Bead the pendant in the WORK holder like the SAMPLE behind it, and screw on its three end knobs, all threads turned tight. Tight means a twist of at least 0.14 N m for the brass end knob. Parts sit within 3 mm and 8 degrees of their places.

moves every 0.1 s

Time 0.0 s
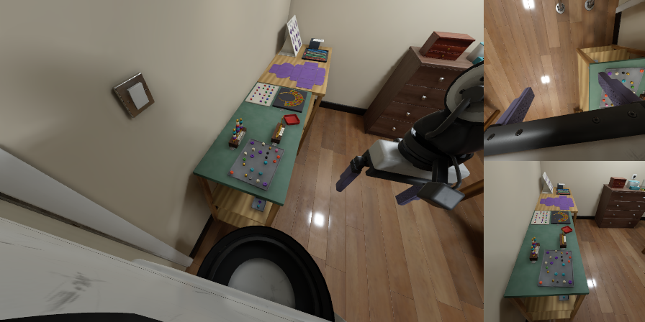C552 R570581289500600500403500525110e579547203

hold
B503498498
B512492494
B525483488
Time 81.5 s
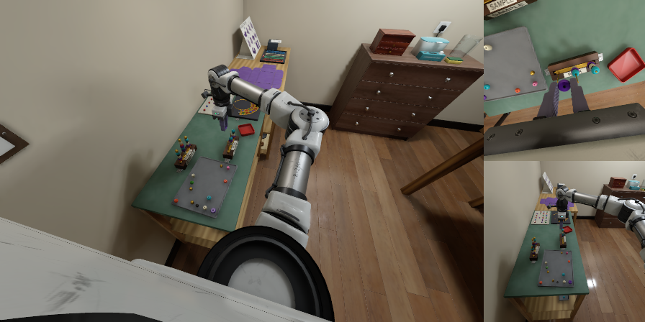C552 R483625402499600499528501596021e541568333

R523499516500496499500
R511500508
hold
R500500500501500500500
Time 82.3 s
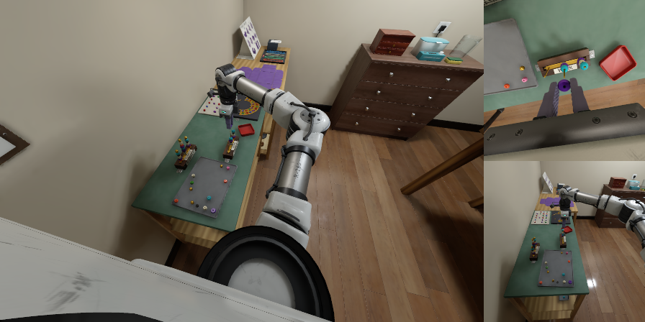C552 R487627405500600500526500596021e542569333

R500518501
R499516500
R499513500
R500512500
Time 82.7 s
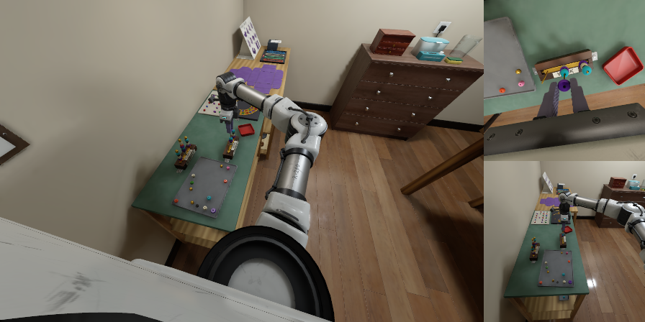C552 R487633405500600500526500596021e542572333

R500516500
R500522500
R500524500
R500520500500500500510
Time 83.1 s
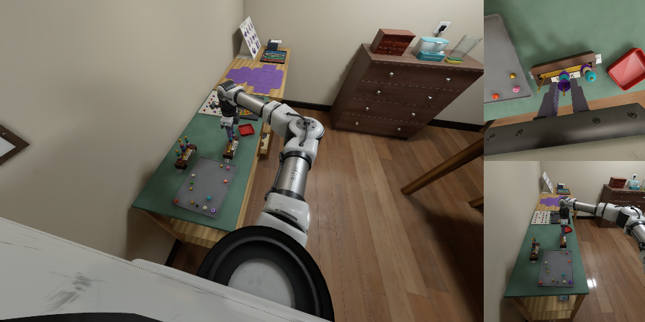C552 R487642405500600500526500596021e542576333

R500512500500500500508
hold
hold
R500500500
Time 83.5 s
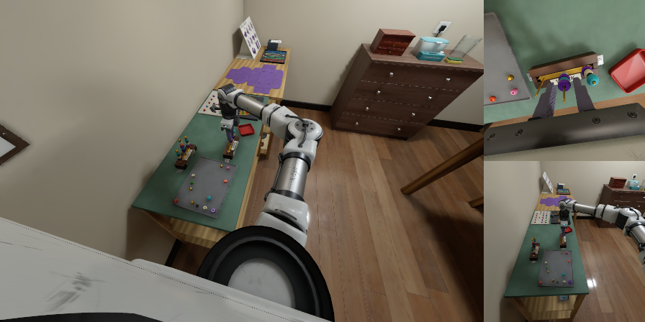C552 R487644405500600500526500596028e541577334

hold
hold
hold
R500490500
R500479500
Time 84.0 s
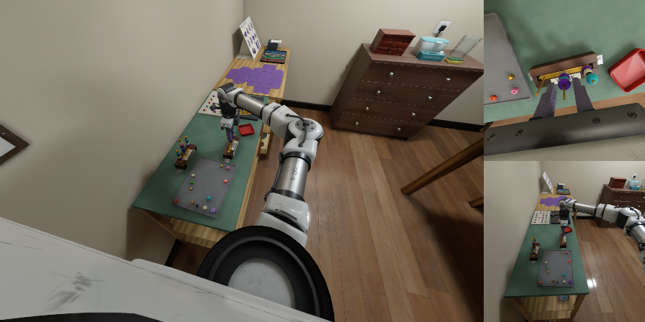C552 R487641405500600500526500596029e541577333

R500468499
R500465496
R499471487
R498482474
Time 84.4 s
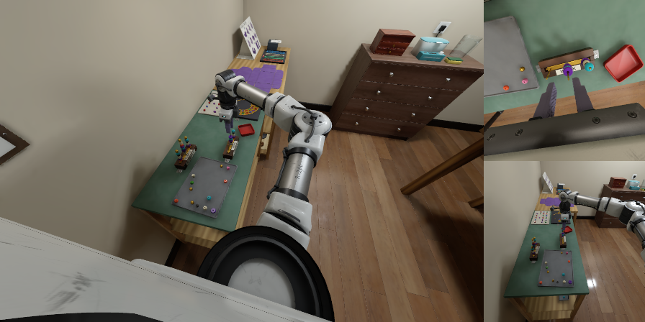C552 R487629401500600500526500596029e543570332

R497493461
R496499453499500500496
R496508451
R496517453e524510485
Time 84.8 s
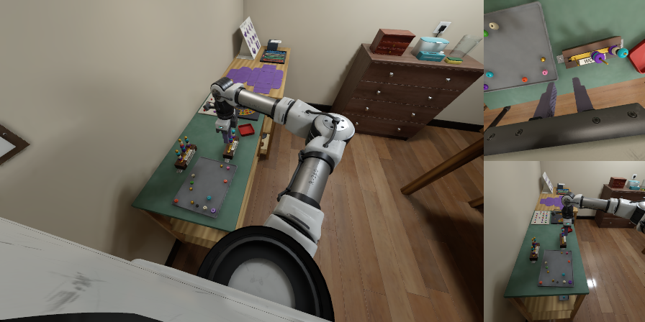C552 R485630383500600500526500596025e554569327

R496528456
R496534458
R497536460
R497537461500500500500
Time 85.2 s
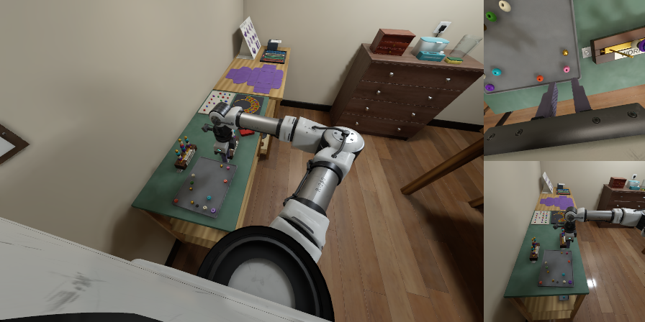C552 R483643365500600500526500596025e561575322

R497536462
R497534463
R497526471
R498518480
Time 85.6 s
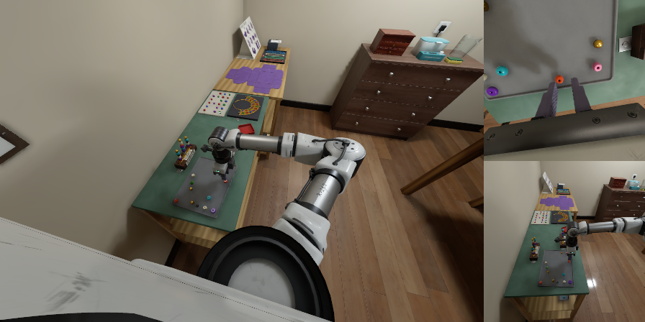C552 R482656352500600500526500596025e564581319

R499509490
R500504496
hold
R500500500
hold
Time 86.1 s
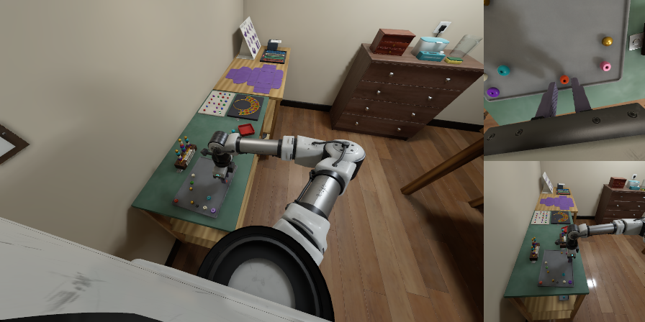C552 R482657350500600500526500596025e564582318

R500505501
R500511500
R499514500
R499513501
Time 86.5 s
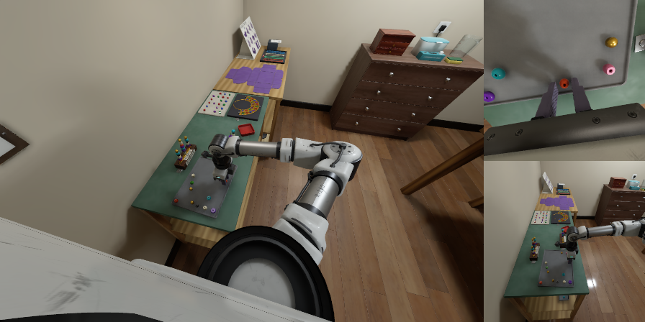C552 R482662350500600500526500596025e564584319

R500508501
hold
hold
R500500500500500500487
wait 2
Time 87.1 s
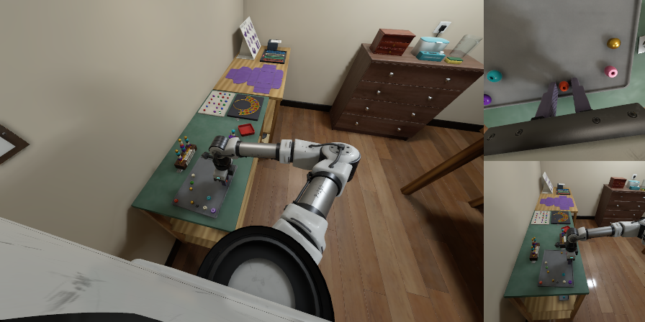C552 R482663350500600500526500596025e564585319

hold
hold
hold
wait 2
R500490500e501499499
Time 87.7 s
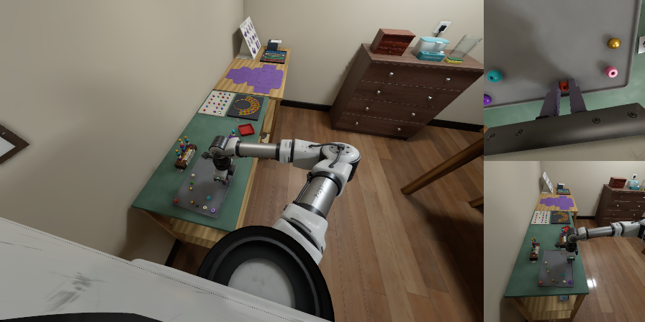C552 R482663350500600500526500596016e564585319

R500479501
R500467508
R501461517
R502460528
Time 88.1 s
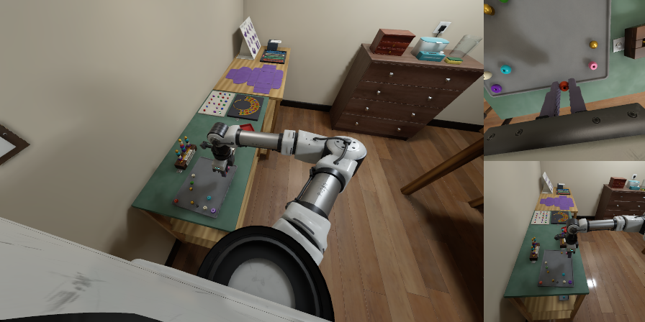C552 R482651354500600500526500596016e564580319

R503464535
R504466540
R503467541
R504467542
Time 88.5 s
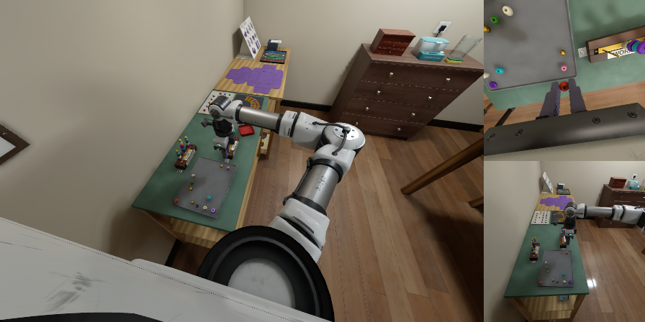C552 R484635371500600499526501596016e560572322

R503469542
R504474545
R504480547
R504489549
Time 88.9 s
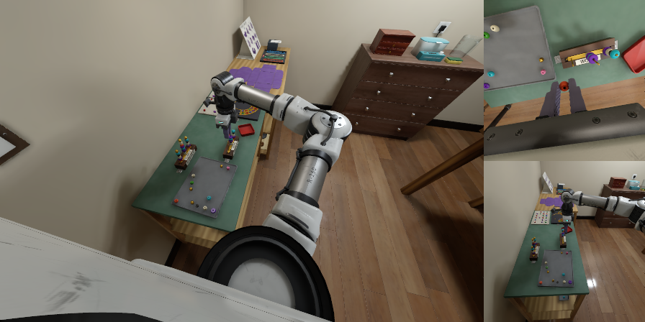C552 R486625390500600499526501596016e552567328

R504496547
R503500538
R503501526
R502501513501500500500
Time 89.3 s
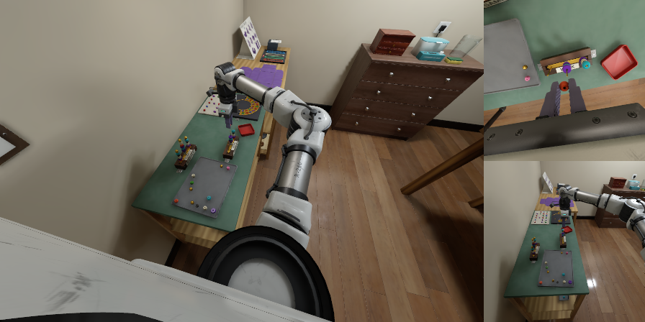C552 R487624404500600499526501596016e542567333

R501501505
hold
hold
R500508500
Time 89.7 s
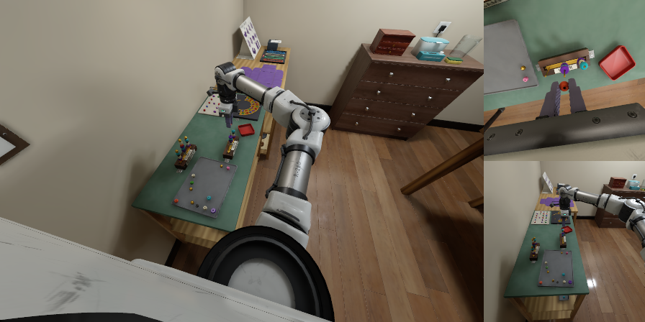C552 R487625405500600500526500596016e541568333

R500515500
R500518500
R500515501
R500513500
